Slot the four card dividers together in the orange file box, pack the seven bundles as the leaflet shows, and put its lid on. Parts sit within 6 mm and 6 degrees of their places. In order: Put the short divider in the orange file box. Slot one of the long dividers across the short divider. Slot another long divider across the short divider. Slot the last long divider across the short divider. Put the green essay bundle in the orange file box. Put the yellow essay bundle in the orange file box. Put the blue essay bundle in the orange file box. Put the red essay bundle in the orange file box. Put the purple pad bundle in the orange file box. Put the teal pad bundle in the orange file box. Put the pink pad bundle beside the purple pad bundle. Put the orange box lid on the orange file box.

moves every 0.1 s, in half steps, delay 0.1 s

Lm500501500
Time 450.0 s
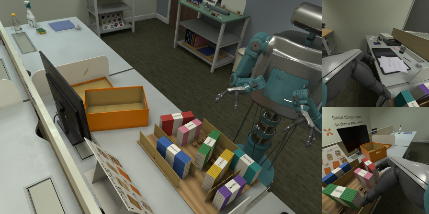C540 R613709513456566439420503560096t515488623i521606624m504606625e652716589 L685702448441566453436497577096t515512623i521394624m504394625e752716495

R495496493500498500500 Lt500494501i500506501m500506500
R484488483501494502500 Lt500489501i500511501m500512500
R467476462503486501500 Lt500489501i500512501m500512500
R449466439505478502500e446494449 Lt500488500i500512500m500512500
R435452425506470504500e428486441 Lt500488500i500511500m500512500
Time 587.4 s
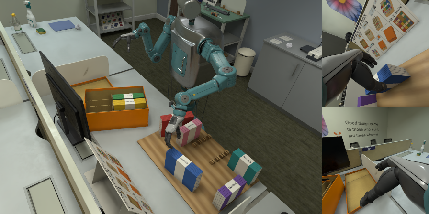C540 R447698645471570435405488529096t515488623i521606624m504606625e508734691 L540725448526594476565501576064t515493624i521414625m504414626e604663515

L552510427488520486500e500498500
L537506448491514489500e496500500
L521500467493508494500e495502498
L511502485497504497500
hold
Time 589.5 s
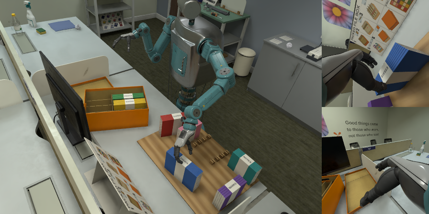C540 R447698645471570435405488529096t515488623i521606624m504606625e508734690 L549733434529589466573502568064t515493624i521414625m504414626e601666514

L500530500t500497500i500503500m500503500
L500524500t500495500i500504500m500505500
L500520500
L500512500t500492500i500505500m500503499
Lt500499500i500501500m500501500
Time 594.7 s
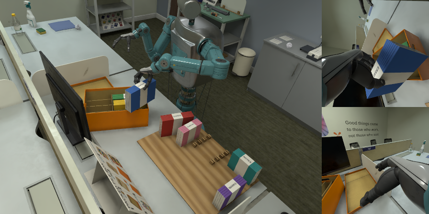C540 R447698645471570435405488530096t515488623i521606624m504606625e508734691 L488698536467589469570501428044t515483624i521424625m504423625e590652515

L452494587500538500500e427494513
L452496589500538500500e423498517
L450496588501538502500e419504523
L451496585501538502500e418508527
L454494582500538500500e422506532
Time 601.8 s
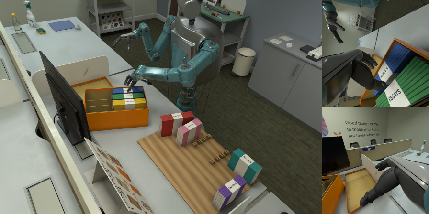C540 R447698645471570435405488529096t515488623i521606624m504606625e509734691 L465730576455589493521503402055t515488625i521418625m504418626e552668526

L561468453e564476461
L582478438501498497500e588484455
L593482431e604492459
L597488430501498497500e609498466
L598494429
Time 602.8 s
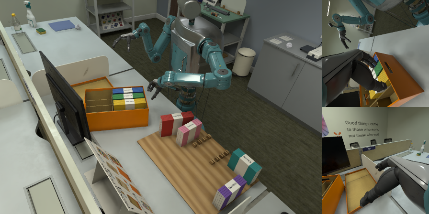C540 R447698645471570435405488529096t515488623i521606624m504606625e508734691 L507722545457590492524503403063t515492625i521414625m504414626e600666514

L598508427
L598510427499498498500
L596510428
L587512434500498496500
L576512443
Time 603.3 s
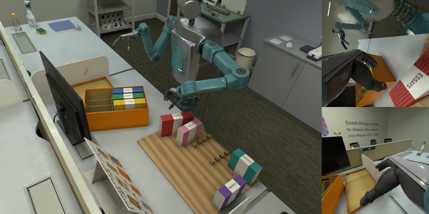C540 R447698645471570435405488529096t515488623i521606624m504606625e508734691 L534723526458590491526502403063t515492625i521414625m504414626e624666520

Re500500500 L553508461e530506516
L531504476499498498500
L514502488
L507504495
hold
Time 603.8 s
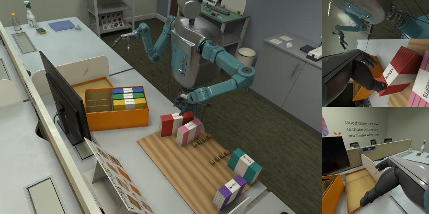C540 R447698645471570435405488529096t515488623i521606624m504606625e508734691 L546725516460591491527502404063t515492625i521414625m504414626e632667524

hold
hold
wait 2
L500514500
L499530498
L499538498
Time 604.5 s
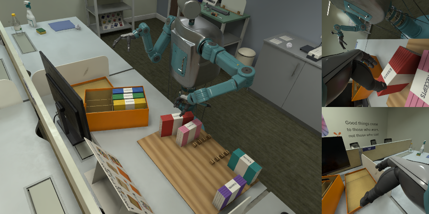C540 R447698645471570435405488529096t515488623i521606624m504606625e508734691 L546728516460591491527502404063t515492625i521414625m504414626e632667524

L497540499
L498536501
L500530500t500497500i500503500m500503500
L500526500500502500500i500502500m500501500
L500520500t501487499i500508500m500505499
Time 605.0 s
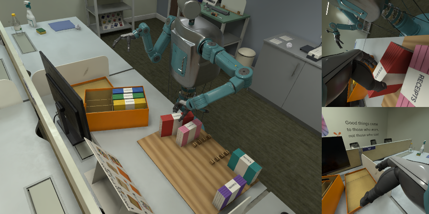C540 R447698645471570435405488529096t515488623i521606624m504606625e508734691 L546737516460591491527502404061t515491625i521415625m504415626e629667523

L500512500t500497500i500503500m500503500
Lt500490499i500507499m500505499
Lt499504500i500499500m500501500
Lt500502500i500502500m500502500
Lt500502500i500500501m500504500
Lm500505500
Li500499500m500505500
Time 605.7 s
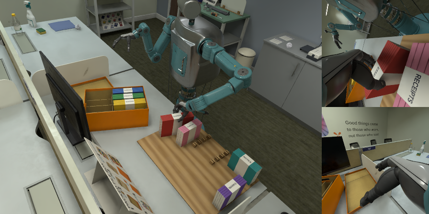C540 R447698645471570435405488529096t515488623i521606624m504606625e508734691 L546739516460591491526502403049t515486624i521421626m504423625e628668522

Lt501489499i500507499m500503500
Lt501477496i500515497m500506498
Lt502468492i500521495m500510497
hold
Lt502469492i499521495m500513497
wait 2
L500492500
L500480500
L498450501
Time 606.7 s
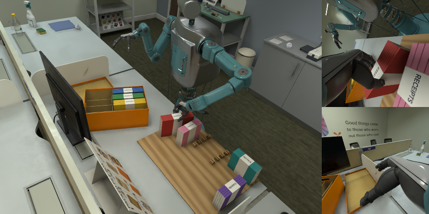C540 R447698645471570435405488529096t515488623i521606624m504606625e508734691 L546739516460591491526501404044t515482624i521424625m504423625e628668522

L498420501
L500408500
L503400501
L501400502
L501404502
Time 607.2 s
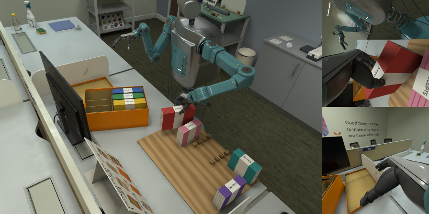C540 R447698645471570435405488529096t515488623i521606624m504606625e508734691 L546721516460591491526502404044t517483625i521424625m504424625e632666524

L498408501
L494412502
L479428507
L456446509
L428472515500502500500t500468491m501511497
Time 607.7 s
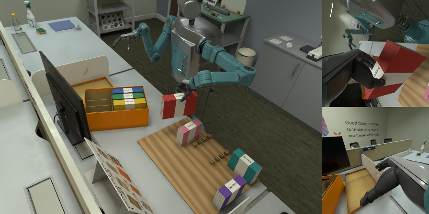C540 R447698645471570435405488529096t515488623i521606624m504606625e508734691 L543697516460591491526502403044t517483625i521424625m504424625e628665522

L409490520
L399498522500504500500
L399498522499504503500e411486474
L400498524499504503500e411484483
L401496523e411486489
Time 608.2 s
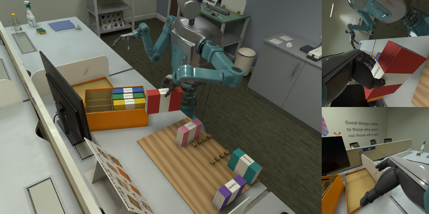C540 R447698645471570435405488530096t515488623i521606624m504606625e508734691 L521697521461592492523502403044t516483625i521424625m505424625e610663516

L399498522500502500500e403488495
L398498520499504503500e399492501
L399498522499504503500e402494508
L403498523e402496514
L410496522498502501500e407496521
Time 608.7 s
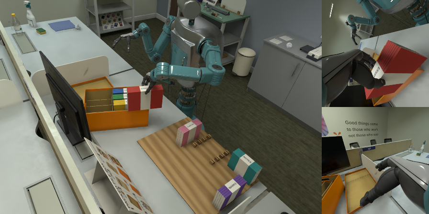C540 R447698645471570435405488530096t515488623i521606624m504606625e508734691 L493698527460591494520502402044t516483625i521424625m505424625e583660515

L419496518t499468491e417494525
L443494513499502503500e439496521
L468492507e462496513
L488492503e487498505
L496492502e496496502
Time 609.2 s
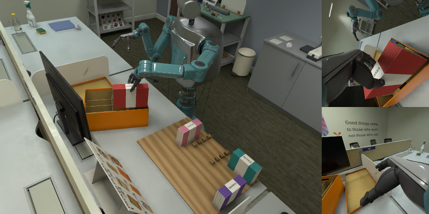C540 R447698645471570435405488530096t515488623i521606624m504606625e508734691 L474698531460591494518502402044t515483624i521424625m505424625e563660521

Le500494500
hold
hold
hold
hold
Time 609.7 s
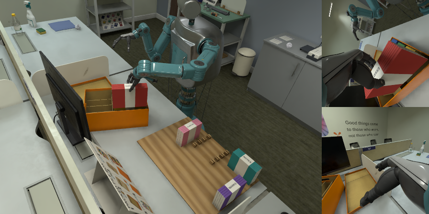C540 R447698645471570435405488529096t515488623i521606624m504606625e508734691 L473698531460591494518502402044t515483624i521424625m505424626e563660521

hold
hold
L503492501
hold
hold
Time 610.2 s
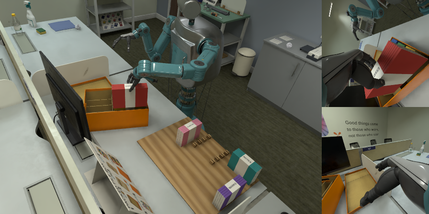C540 R447698645471570435405488529096t515488623i521606624m504606625e508734691 L474698531460591494518502402044t515483624i521424625m505424626e564660521

L503504503499500503500
L506516504498498505500
L505530502t502468491
L502536499500500500500
L499544498502500495500
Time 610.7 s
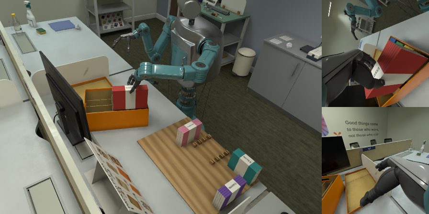C540 R447698645471570435405488529096t515488623i521606624m504606625e508734691 L474703531458590492519501402044t515483624i521424625m505424626e566662519

L499548498501500493500
L500546500500500494500
L503540501e492514501
L503544503499500503500e501516497
L503554503500500506500e507524497
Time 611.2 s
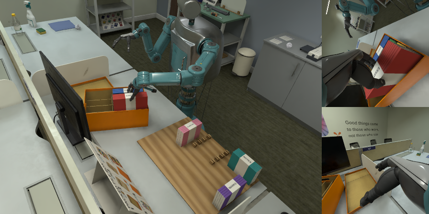C540 R447698645471570435405488529096t515488623i521606624m504606625e508734691 L474716531462592493519501402044t516483625i521424625m505424626e563668521

L504558505499500507500e507530497
L504556505499500507500e508530499
L503538503e504520500
L503516501e500508500
L501502502e500502500
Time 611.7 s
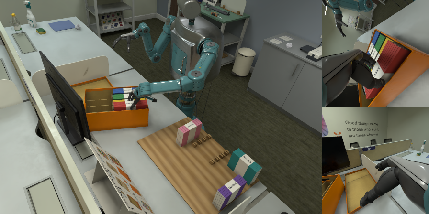C540 R447698645471570435405488529096t515488623i521606624m504606625e508734691 L474732531457590493519501402044t516483625i521424625m505424626e565675521

L501496502
hold
hold
hold
hold
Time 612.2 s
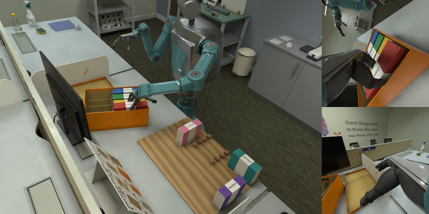C540 R447698645471570435405488529096t515488623i521606624m504606625e508734691 L474733531457590493519501402044t516483625i521424625m505424626e564676521

L501498502t500483497i500510499m500506499
Lt499500500i500501500m500501500
Lt500501500i500499500m500499500
Lt500501500i500499500m500499500
L504502498t500505500i500496500m500495500
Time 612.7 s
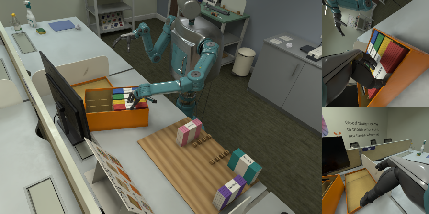C540 R447698645471570435405488529096t515488623i521606624m504606625e508734691 L474733531457590493519501402045t516483625i521424625m505424626e564675521

Lt500506500i500494500m500495500
Li500496500
Lt500502500
Lm499500500
hold
Lt500499500
hold
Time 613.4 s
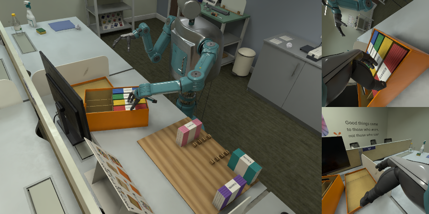C540 R447698645471570435405488529096t515488623i521606624m504606625e508734691 L474733531457590493519501402055t516488625i521418625m504418626e564676521

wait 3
L498500501
hold
hold
L499500498
hold
L500498500
L500486500
L500470500
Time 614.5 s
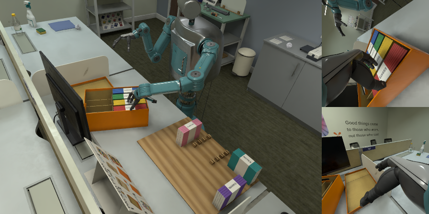C540 R447698645471570435405488529096t515488623i521606624m504606625e508734691 L474733531457590493519501402055t516488625i521418625m504418626e564676521

L500462500
L500466500
L499480498
L502494499
hold
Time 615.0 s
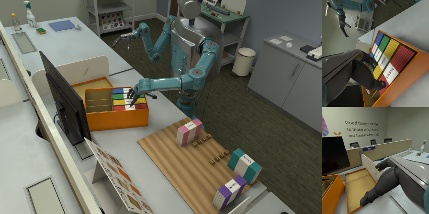C540 R447698645471570435405488529096t515488623i521606624m504606625e508734691 L474725531457590493519501402055t516488625i521418625m504418626e565672520

hold
B500500499
B503504491
B507511475
B511517458
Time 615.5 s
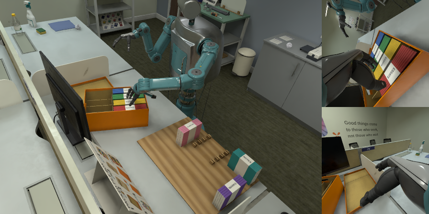C540 R447698647469570435406488531096t515488623i521606624m504606625e508734691 L471725532457590493517501402055t516488625i521418625m504418626e564672519

B515522446
B518525439
B519526436
B518525439
B515521448
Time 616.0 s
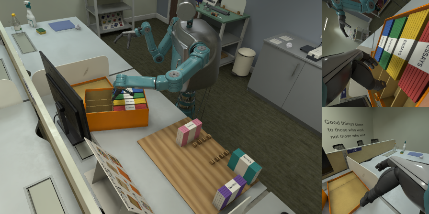C540 R446698661456570444415488551096t515488623i521606624m504606625e515734691 L444725544457590503495501400055t516488625i521418625m504418626e534672512

B510516461
B506509477
hold
hold
hold
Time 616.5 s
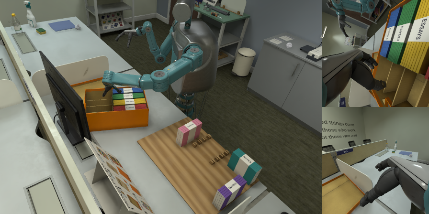C540 R446698668450570448421488560096t515488623i521606624m504606625e519734690 L433725551457590508485501401055t516488625i521418625m504418626e515672510

hold
hold
hold
hold
L510500492501494497500t499504500i500496500m500495500
L523498482501486497500
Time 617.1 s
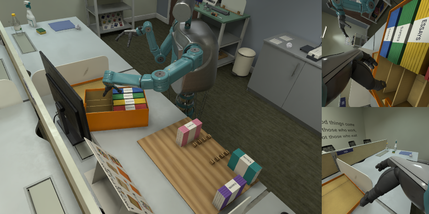C540 R446698668450570448421488560096t515488623i521606624m504606625e519734690 L434725551457590508486501401055t516488625i521418625m504418626e515672510

L542496465502472495500
L559496450503460492500t500502500
L571494441504454490500
L575494436504452490500
L577494436504450488500
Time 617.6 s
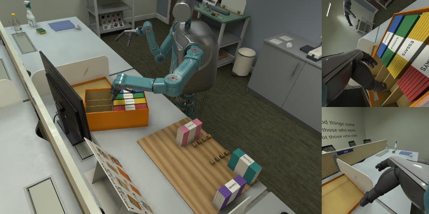C540 R446698668450570448421488560096t515488623i521606624m504606625e519734690 L448724539463593497518504402063t515492625i522414625m504414626e532670498

L577494436505448487500
L575496435506448489500
L575496435507450491500
L577496434507450491500
L577496434507450491500
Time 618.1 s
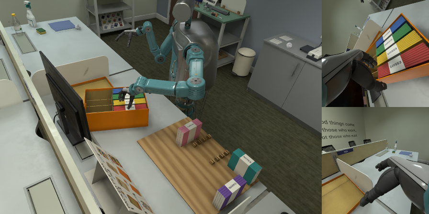C540 R446698668450570448421488560096t515488623i521606624m504606625e519734690 L471723519478597487565505424064t515493625i522414625m504414626e565667490

L576496432509450490500
L576498432510448492500e593502511
Re500500500 L577498434510448494500e592506518
L577498434510450494500
L576496432511450495500
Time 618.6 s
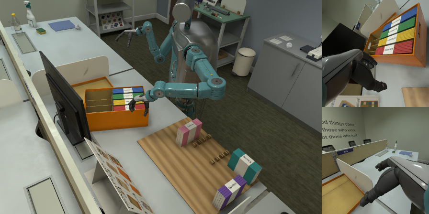C540 R446698668450570448421488560096t515488623i521606624m504606625e519734690 L492722501490599488593505463064t515493625i522414625m504414626e589667494

L578500431511450495500
L578500431510450498500
L578500431510448498500e569502536
L578500431511448500500
L578500433512450502500
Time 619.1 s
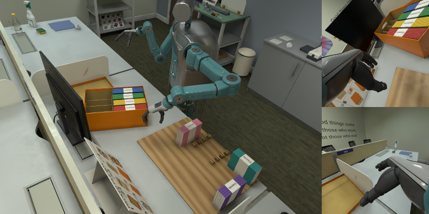C540 R446698668450570448421488560096t515488623i521606624m504606625e520734690 L513722483496600496599505511064t515493625i522414625m504414626e609666503

L579500430512450502500
L579500430510450502500
L580502432510450502500e538502534
L578502433509450505500e533506532
L578502433509448507500e529504529
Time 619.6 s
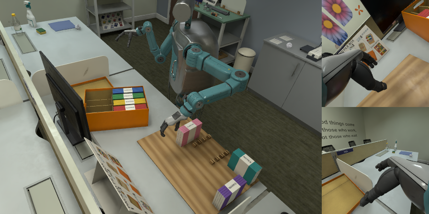C540 R446698668450570448421488560096t515488623i521606624m504606625e519734690 L535722464492600504584505555064t515493625i522414625m504414626e620666513

L580502432509448507500e523502525
L582502431508450508500
L580502432506450508500
L578504433506448508500
L581504434504448509500
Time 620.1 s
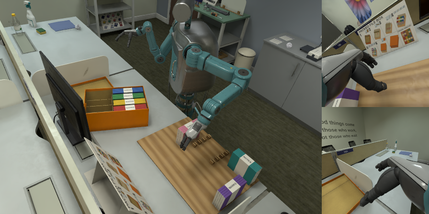C540 R446698668450570448421488560096t515488623i521606624m504606625e519734690 L556723446482598505548504587064t515493625i521414625m504414626e625667518

L581504434502450510500e508508510
L581504434502450510500e504512505
L579506435502448510500e497510497
L579506435500448511500
L577506436499450509500
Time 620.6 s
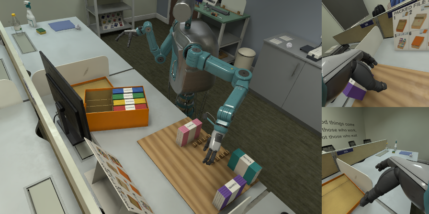C540 R446698668450570448421488560096t515488623i521606624m504606625e519734690 L575724430472596498507504600064t515493625i521414625m504414626e625669519

L579506435498450510500
L579506435498448512500
L577506436498450512500
L572506440498452510500
L566506445497456508500
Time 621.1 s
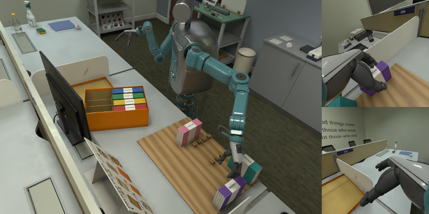C540 R446698668450570448421488560096t515488623i521606624m504606625e519734690 L596725412466592483461502592064t515493625i521414625m504414626e621671514

L548504459496468506500
L528502473497480503500
L512500486498490501500
hold
L499500498
